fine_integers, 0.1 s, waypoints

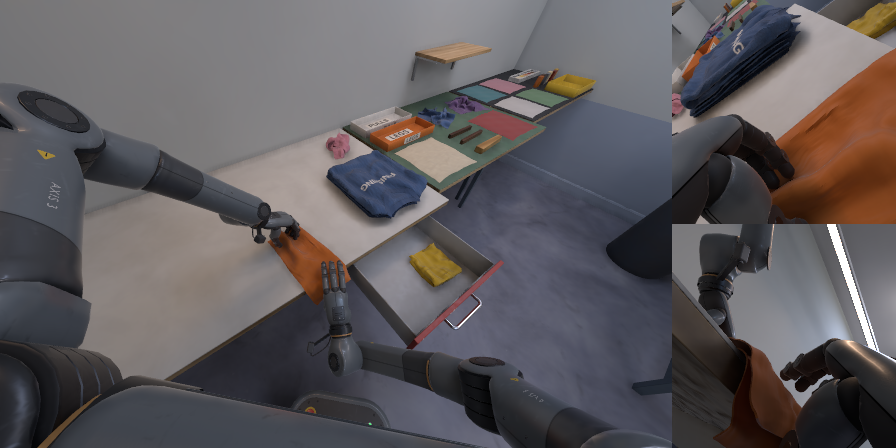R 464 86 787, 92 27 -28, 27 7 96, 95, tips 17 -9 123, 29 103 125, 6 103 125, -18 103 121. L 572 248 817, -1 -1 -100, -78 62 0, 39, tips 17 -18 123, 26 -73 125, 6 -74 124, -14 -68 121. Base. Head 9 49. Camera 127 12 1437, 65 10 -75, 15 -99 0
46429,8589,78721,12415,16423,12397,9527,1653,-905,12282,2871,10262,12466,560,10281,12467,-1761,10292,12137,57245,24798,81717,13538,-28138,113,3872,1704,-1836,12331,2595,-7349,12455,560,-7367,12414,-1445,-6784,12095,0,0,0,1504,8490

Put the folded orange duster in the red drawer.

45741,7920,79667,12440,16456,12379,9152,1653,-705,12382,2871,10063,12466,560,10081,12467,-1761,10093,12137,57224,24809,81588,13555,-28194,206,3962,1705,-1870,12333,2622,-7431,12461,560,-7445,12421,-1461,-6865,12101,-3,1,-2,1576,8427
